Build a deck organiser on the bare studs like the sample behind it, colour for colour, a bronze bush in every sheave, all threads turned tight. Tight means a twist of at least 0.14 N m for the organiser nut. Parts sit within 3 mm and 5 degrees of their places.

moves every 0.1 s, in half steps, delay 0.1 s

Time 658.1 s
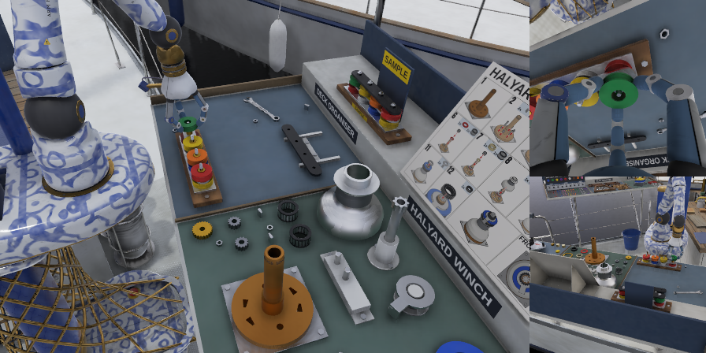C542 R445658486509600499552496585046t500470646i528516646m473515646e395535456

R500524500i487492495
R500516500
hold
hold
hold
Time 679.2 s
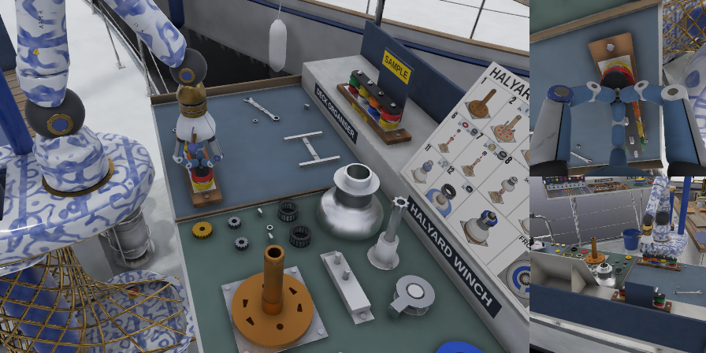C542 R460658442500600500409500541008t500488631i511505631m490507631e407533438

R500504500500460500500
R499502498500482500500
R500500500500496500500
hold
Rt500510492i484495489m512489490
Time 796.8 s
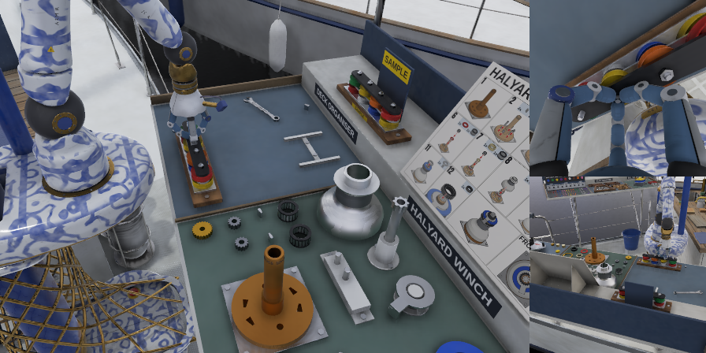C542 R450661472500600500431500428007t500488632i510506632m490506632e407534446

hold
hold
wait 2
R500496500500494500500t500505497i494496496m507495495
R500496500500486500500t500499500i499500500m501500500
R500498500500480500500i501500500m499500500
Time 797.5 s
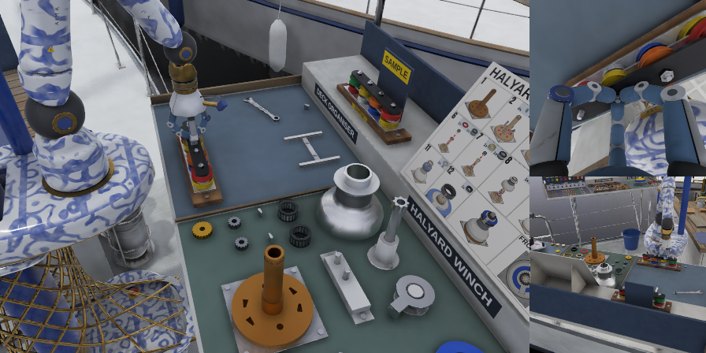C542 R450660472500600500435500424009t500488632i511506632m489506633e407534445

R500498500500470500500t500498499i501500499m499501499
R500498500500436500500t500498499i502501499m499501499
R500500500500402500500t500497499i502501499m498501499
R500500500500388500500t500497500i503502499m497502499
R500500500500386500500i503501500
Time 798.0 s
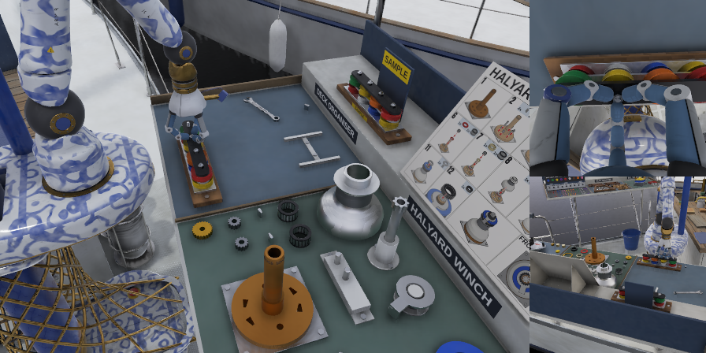C542 R450660472500600500485500401015t500484632i513508632m487507632e407534445

R499500498500384500500i501500500m498502500
R499500498500384500500i501500501
R500500500500384500500t500499501
R500500500500384500500
R500498500500384500500
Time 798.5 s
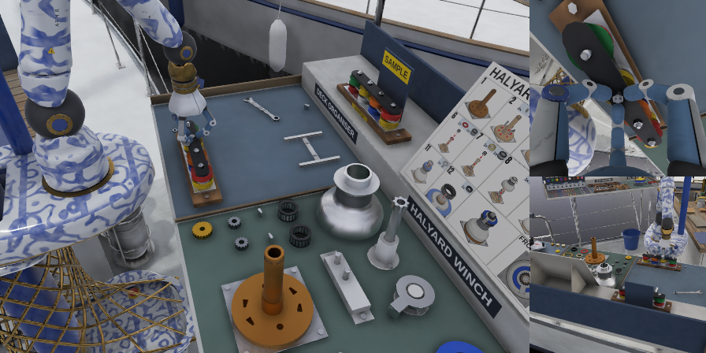C542 R450660472500600500580500439019t500483632i515508632m485509632e408534443

R500498500500384500500
R500500500500384500500e508500489
R500500500500384500500m500500501
R500500500500384500500
R500500500500384500500
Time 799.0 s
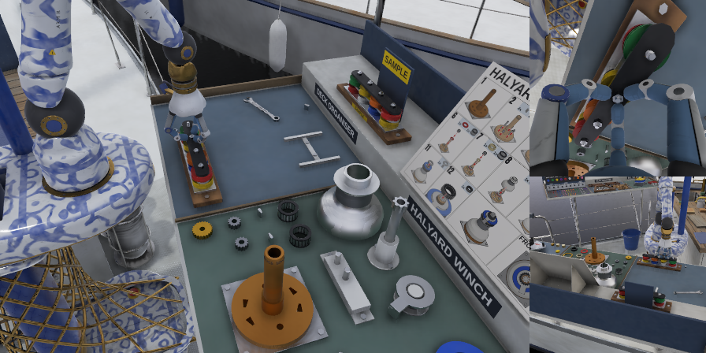C542 R450660472500600500591500541020t500482633i515509632m484509632e409534441

R500500500500384500500
R500500500500384500500
R500500500500384500500
R500498500500384500500
R500498500500384500500
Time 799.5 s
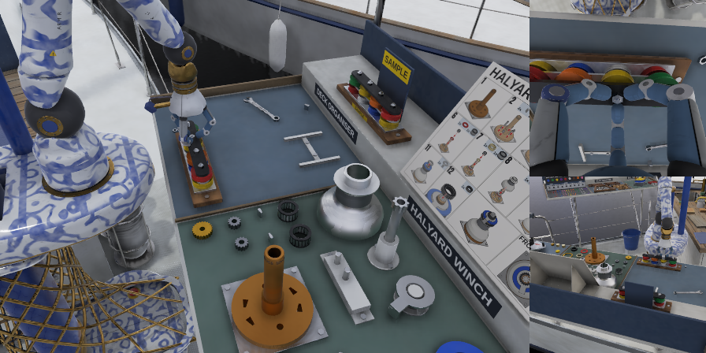C542 R450660472500600500507500600020t500482633i515509632m485509633e410534440

R500500500500384500500
R500500500500384500500
R500500500499384498500
R500500500499384498500
R500500500500392500500
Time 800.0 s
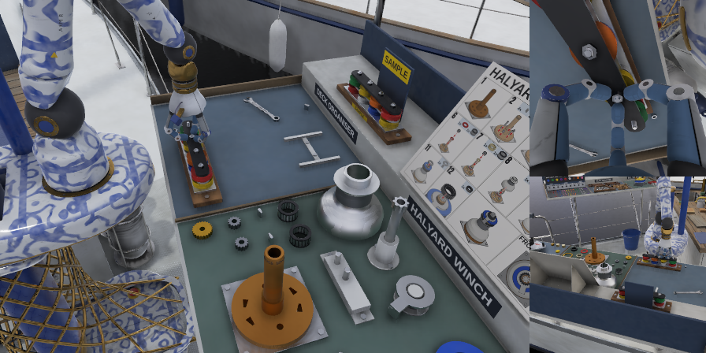C542 R450660472500600500415500553020t500482633i515509632m485509633e411534438

R500500500500432500500
hold
hold
hold
R500500500500506500500t500505500i496498501m505497500
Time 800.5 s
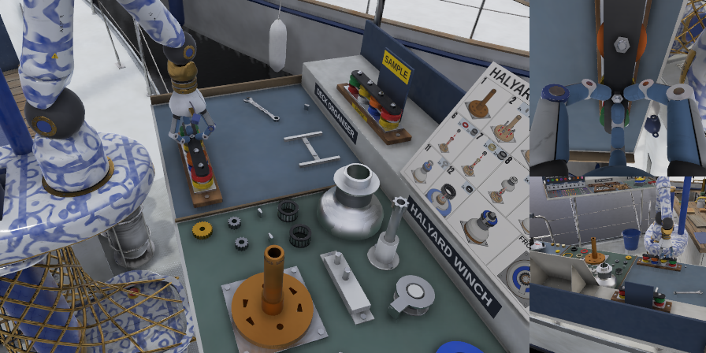C542 R450660472500600500401500515020t500482633i515509632m485509633e412534437

R500500500500512500500
R500500500500516500500t500505500
R502498499500526500500t500500499i495497500m505497500
R500498500500560500500i495497499m501499499
R500500500500596500500t500504497i495497496m505497496
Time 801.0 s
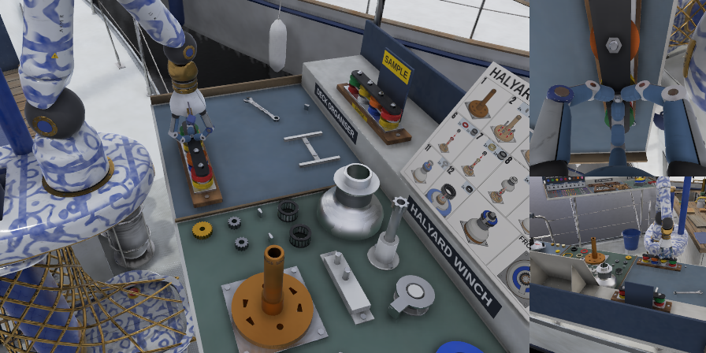C542 R450660472500600500406500533011t500486633i512506634m489507634e412534437

R500500500500612500500t500509495i490495491m510493491
R502500499500616500500t500512493i486493487m514491487
R500500500500618500500t500510494i487493489m514491489
R500500500500618500500
R500498500500616500500
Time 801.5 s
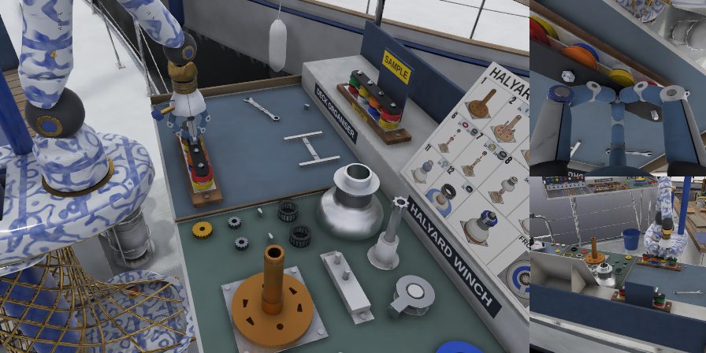C542 R450661472500600500481500598008t500488632i510506632m490506632e411534439

R500498500500616500500
R500498500502616499500
R500498500502616499500
R500498500500618500500
R500498500500618500500
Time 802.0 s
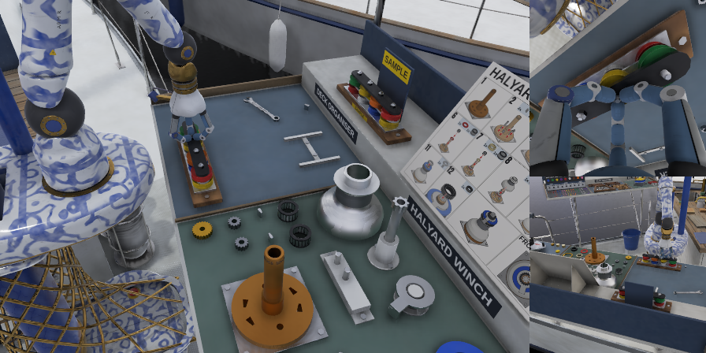C542 R450661472500600500578500563008t500488632i510506632m490506632e410534441

R499498498502616499500
R499498498502616499500
R500498500500618500500
R500498500500618500500
R498498501500616500500
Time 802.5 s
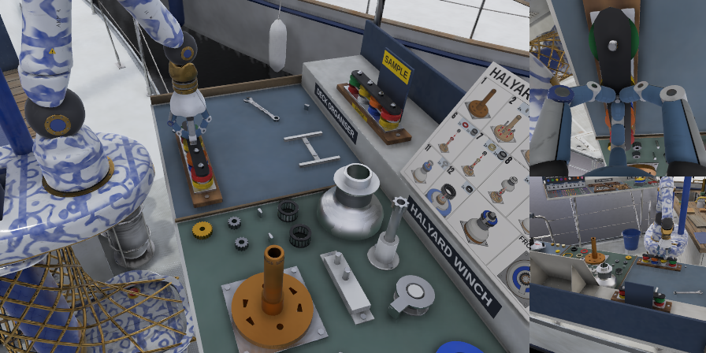C542 R450661472500600500592500461008t500488632i510506632m490506632e409534443

R498498501500616500500
R500498500500616500500
R500498500499616498500
R500498500499616498500
R498498501500618500500
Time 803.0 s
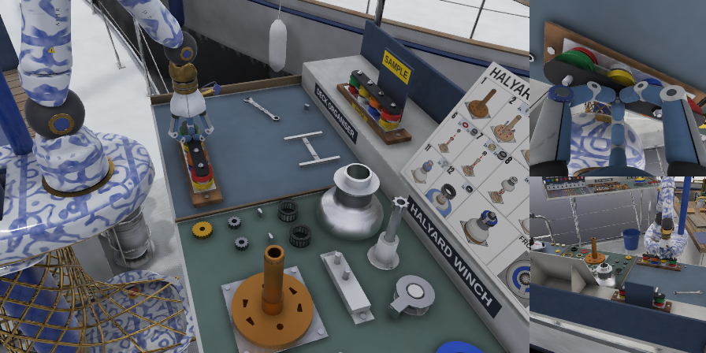C542 R450661472500600500509500400008t500488632i510506632m490506632e408534444

R500498500500618500500
R500498500500608500500
R500498500500568500500
R500498500498526501500
hold
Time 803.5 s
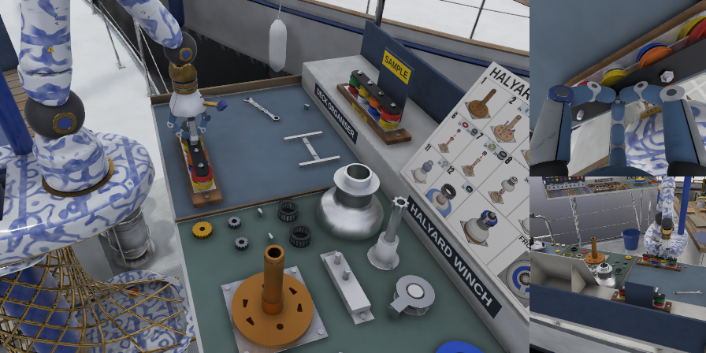C542 R450661472500600500431500428008t500488632i510506632m490506632e407534446

Rt500508495i487493489m513491488
R500498500500498500500t500506496i490494492m510493491
R500498500500494500500t500502499i496498498m504497498
R500496500500488500500t500499500i501500500m500501500
R500496500500480500500t500499500i501501500m499501500
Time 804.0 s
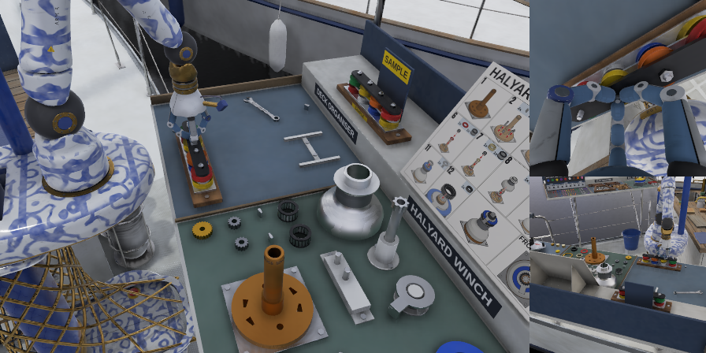C542 R450661472500600500433499426008t500488632i510506633m490506633e407534446

R500500500500468500500t500498499i502501499m499501499
R500500500500436500500t500497499i502501499m498501499
R500500500500404500500t500496500i504502500m497502500
R500500500500388500500m497502500
R500500500500384500500
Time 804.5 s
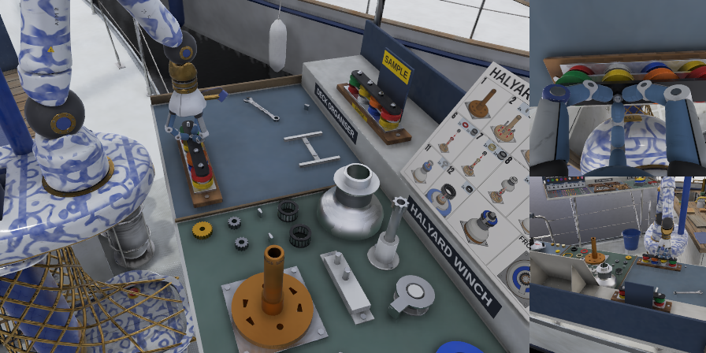C542 R450660472500600500484500401016t500484632i514508632m487508633e407534445

R500500500500382500500
R499500498500384500500
R499500498500384500500t500500501
R500498500500384500500
R500498500500384500500
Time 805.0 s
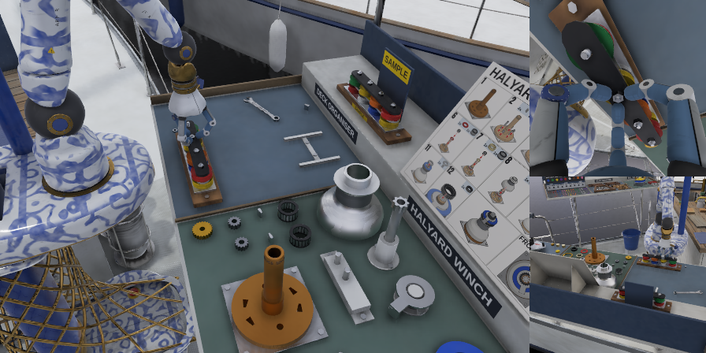C542 R450660472500600500580500440019t500482632i515509633m485509633e408534444

R500500500500384500500
R500500500500384500500
R500500500500384500500
R500500500498384501500e510502489
R500500500498384501500
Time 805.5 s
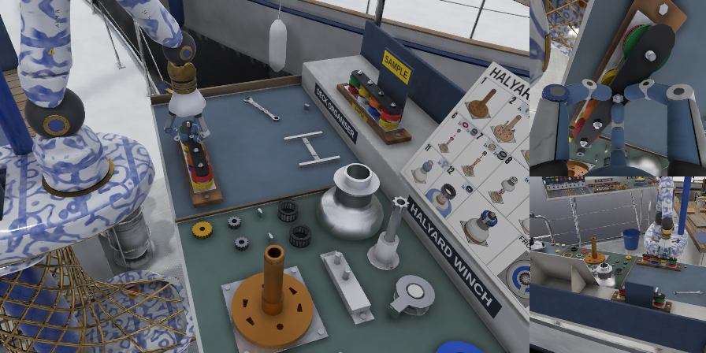C542 R450660472500600500591500542019t500483633i515509633m485509633e408534442

R502500499500386500500
R500500500500386500500
R500498500500384500500
R500498500500384500500
R500500500500384500500
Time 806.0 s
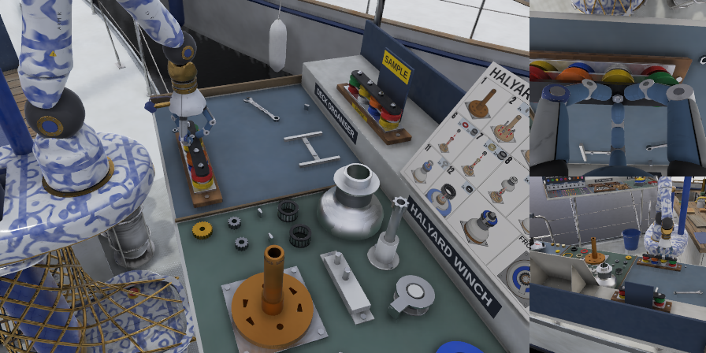C542 R450660472500600500507500600019t500483633i515509633m485509633e410534440

R500500500500384500500
R500500500500384500500
R500500500498384501500
R500500500498384501500
R500500500500392500500
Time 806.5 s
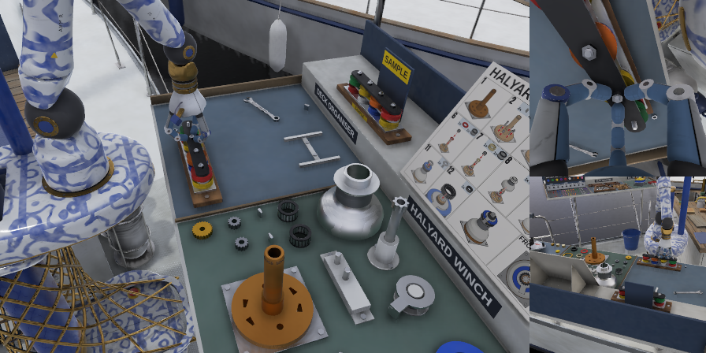C542 R450660472499600500416500554019t500483633i515509633m485509633e412534438

R500500500502432499500
R500498500500474500500
hold
hold
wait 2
R500502500
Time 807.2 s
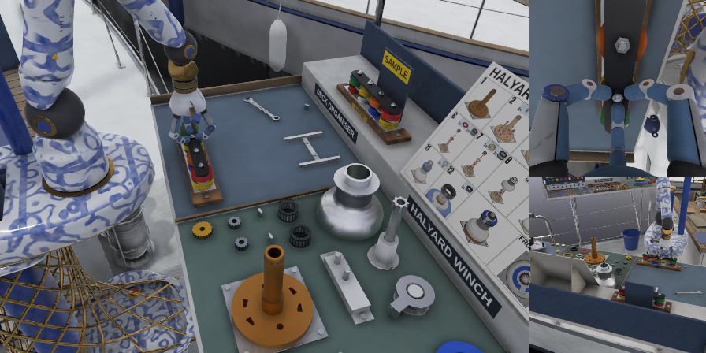C542 R450660472499600500401500515019t500483633i515509633m485509633e412535437

hold
hold
hold
hold
hold
R500500500500506500500t500505500i495497500m504497500
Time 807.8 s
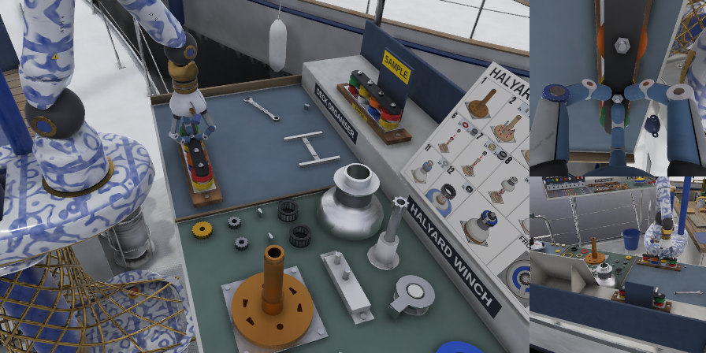C542 R450660472499600500401500515019t500483633i515509633m485509633e413535437

R500502500500514500500
R500502500500516500500t500505500m504497500
R500502500500524500500t500502500i495497500m504497500
R499502498500556500500t500500499i499499499m501500499
R499502498500592500500t500506496i491496494m508495494
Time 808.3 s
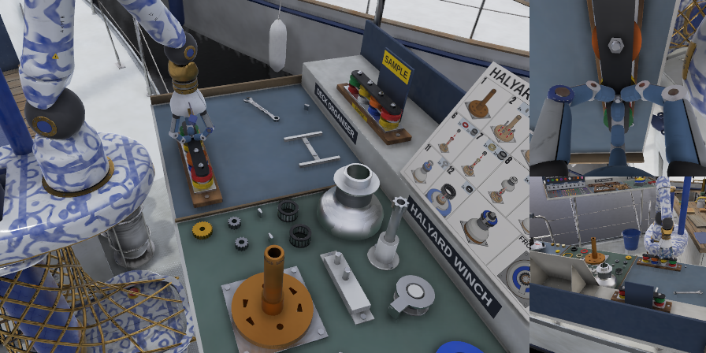C542 R450661472499600500404500527010t500487633i512506633m489507633e413535437

R500502500500608500500t500512491i485492487m515491487
R500500500500612500500t500515488i480490482m519488482
R500500500500612500500t500514489i481489483m519489483
R500500500500612500500t500514490
R500500500500610500500
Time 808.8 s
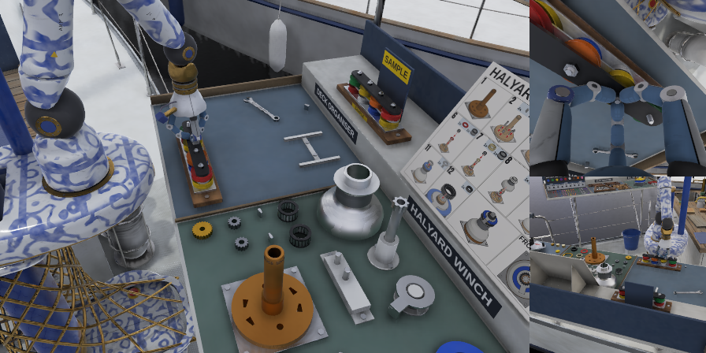C542 R450661472500600500466500594008t500488632i510506632m489506632e411534439

R500500500500612500500
R500500500500612500500
R500500500500610500500
R500500500500610500500
R500500500500612500500
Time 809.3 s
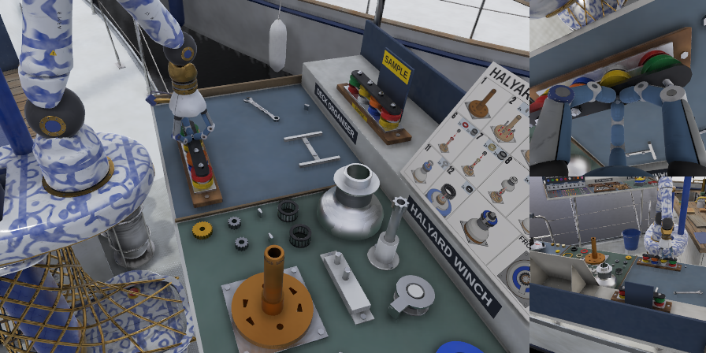C542 R450661472500600500563500578008t500488632i510506632m489506632e410534441

R499500498500612500500
R499500498500612500500
R499500498500612500500
R499500498500612500500
R499500498500612500500
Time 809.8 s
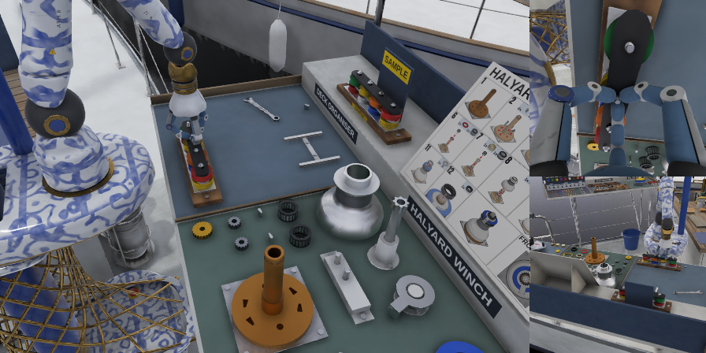C542 R450661472500600500599500486008t500488632i510506632m489506632e409534443

R499500498500612500500
R499500498500610500500
R499500498500610500500
R497500499500612500500
R497500499500612500500
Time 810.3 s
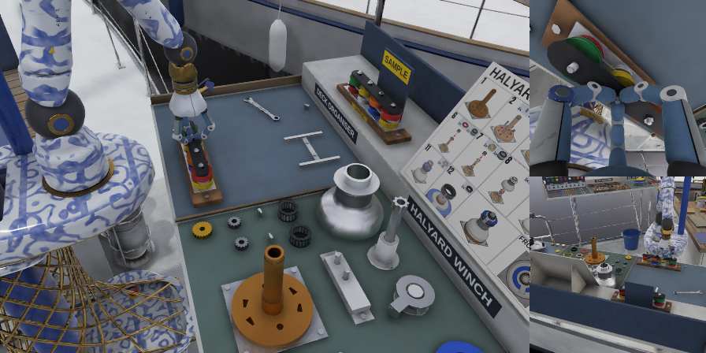C542 R450661472500600500539500408008t500488632i510506632m489506632e408534444

R497500499500612500500
R498500501500608500500
R500500500500594500500
R500500500500572500500
R500500500500542500500
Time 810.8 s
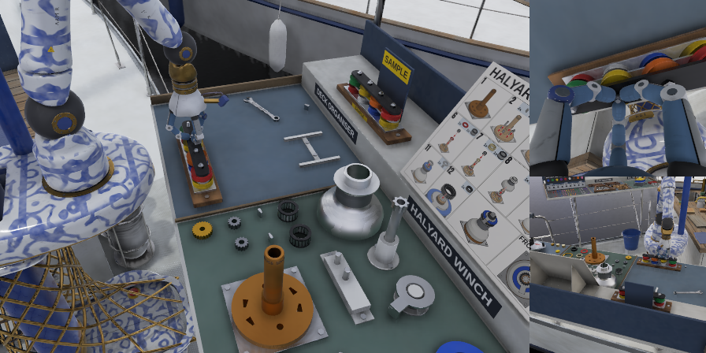C542 R450661472500600500445500416009t500488632i512505633m491508632e407534446

Ri478491482m517485482
hold
hold
Rt500508495i487496492m509491492
R499498498t500501500i499500500m501500500
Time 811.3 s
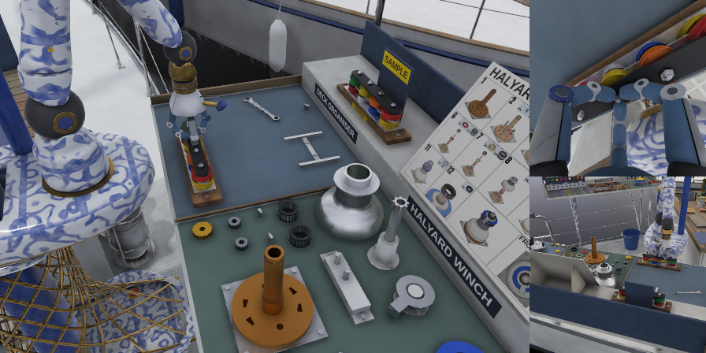C542 R450661472500600499431500427010t500488633i513504633m491509632e407534446

R499498498500494500500t500499500i501500500m499501500
R499500498500488500500t500498500i502501500m498501500
R500500500500480500500t500498499
R500500500500470500500t500497500i503502500m497501500
R500500500500440500500t500496500i504502500m497502500
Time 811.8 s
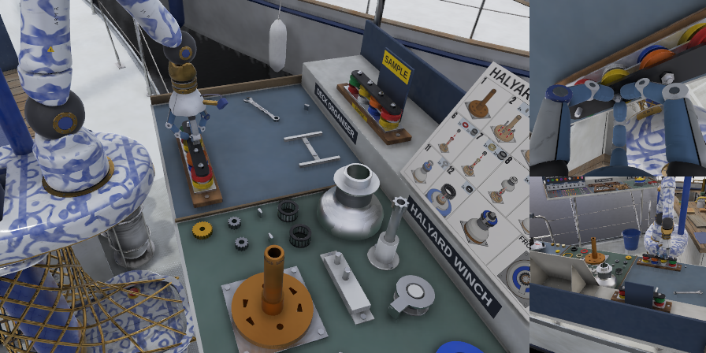C542 R450660472500600499440500420014t500485633i514505633m490510633e407534446

R500500500500410500500t500497500i503502500m497502500
R502500499500394500500
R502500499500390500500
R500500500500392500500
R500500500500392500500
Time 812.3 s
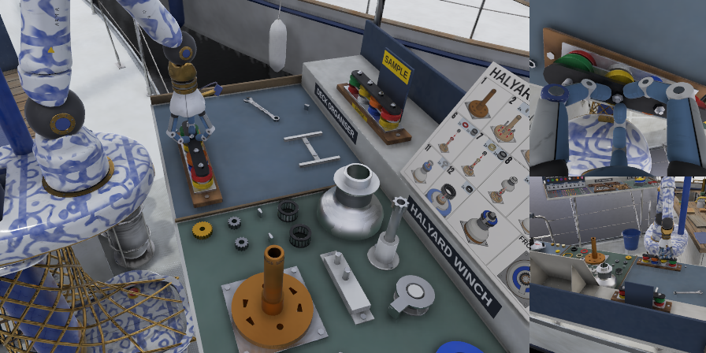C542 R450661472500600500532499405021t500482633i517507633m486512633e407534444

R500500500500390500500
R500500500500390500500
R500500500498392501500
R500500500498400501500
R500500500501436502500
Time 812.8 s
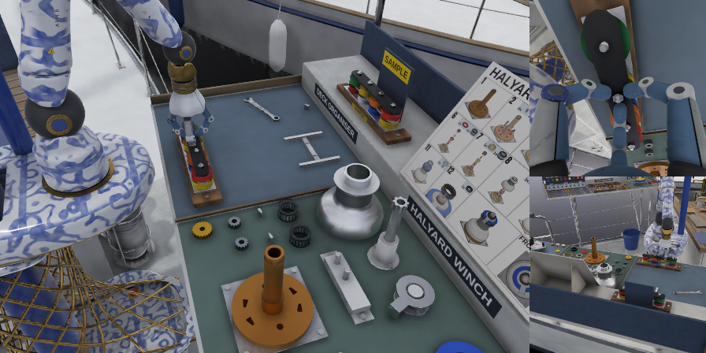C542 R450661472501600499594499466021t500482633i517507633m486512633e408534443

R500500500501476502500
hold
hold
R499500498500462500500
R499500498500430500500
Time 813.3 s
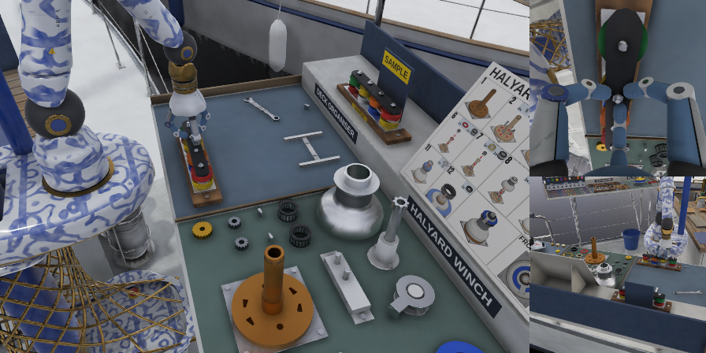C542 R450661472500600500600500496021t500482633i517507633m486512633e408534443

R500500500500446500500
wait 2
R500500500500500500500
hold
Rt500504500i496501500m501496500
Rt500506500i494500500m503495500
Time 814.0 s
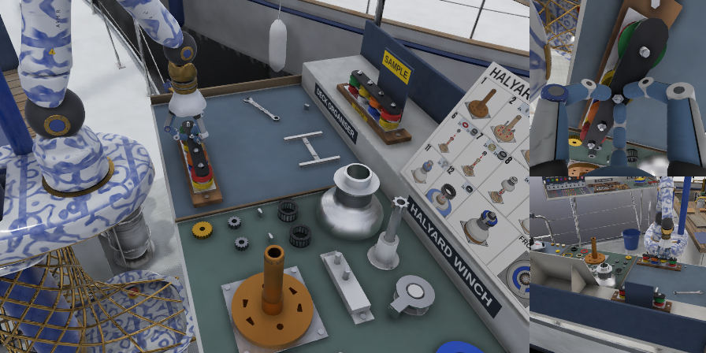C542 R450661472500600500598500520020t500482633i517507633m486512633e409534443

R500502500m503495500
Rt500505500i495498500m504496500
R500502500t500502500i495498500m500499500
R500504500500506500500t500500499i499500499m501499499
R500504500500514500500t500509493i488493490m513492490
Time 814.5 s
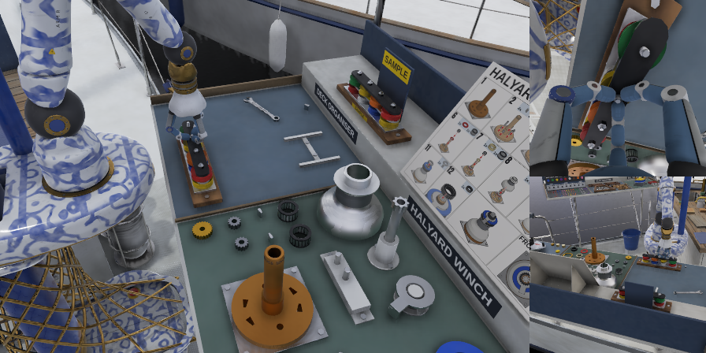C542 R450661472500600500598500519010t500488633i511506633m488507633e409534443

R499504498500528500500t500517486i478487478m523486477
R500502500500542500500t500523480i472484468m528483467
R500502500500548500500m528483468
R500502500500548500500
R500502500500548500500
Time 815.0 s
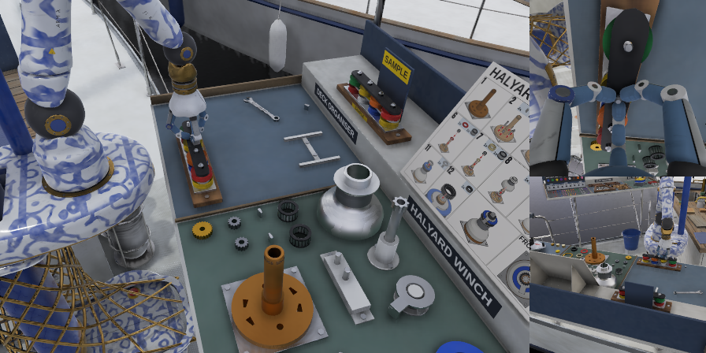C542 R450661472500600500599500488009t500489632i512506632m490508632e409534443

R500502500500548500500
R500502500500544500500
R500502500500536500500
R501504502500522500500i469486466m526481467
hold
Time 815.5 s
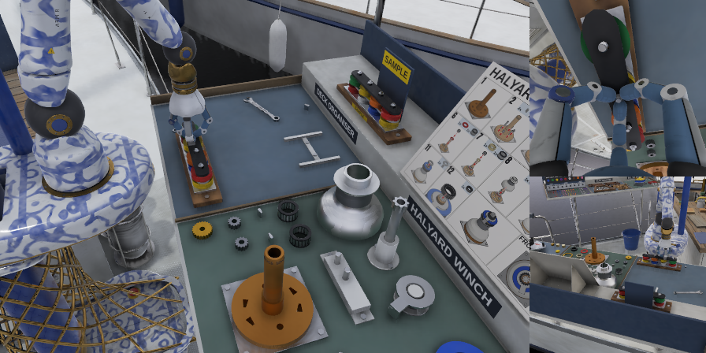C542 R450661471500600500589500454009t500488633i513504633m491509632e408534443

hold
hold
hold
R499502498500508500500t500518485i477488477m523486477
R499500498500514500500t500507495i491495493m510494493
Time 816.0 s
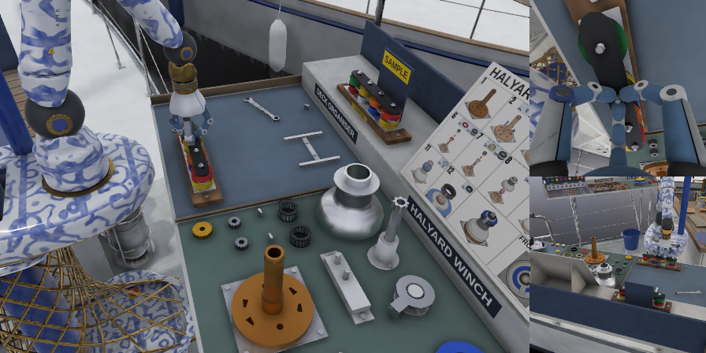C542 R450661472500600500588500452008t500489633i511505632m490507633e408534444

R500488500t500499500i499500500m500500501
R497470504500498500500t500499500i500501500m499500500
R492448515500464500500t500498500i501501500m498501500
R481440531500428500500t500495500i504503500m496502499
R469460552500408500500t500493500i506504500m493503500
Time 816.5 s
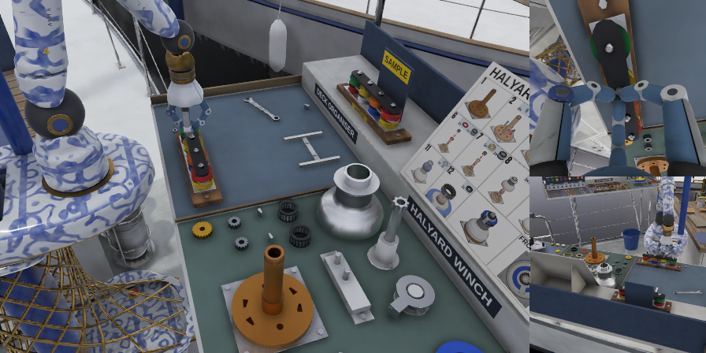C542 R449653474500600500593500464010t500487633i512505633m489508633e403533441

R461488567500402500500i505504500
R458512575500400500500
R457528573500400500500
R459540568501402502500
R464548564501402502500e553518546
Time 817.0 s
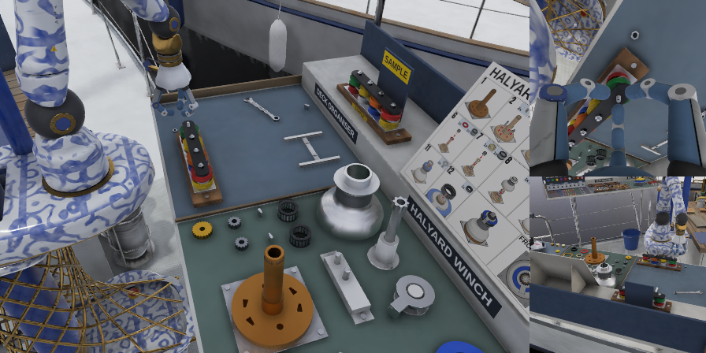C542 R439654492501600500585500553024t500481633i517510633m483510633e402533445

R468556559501402502500e557524550
R471560551503406501500e553528552
R478556537502434499500e541526545
R489544519502466499500
R496524506
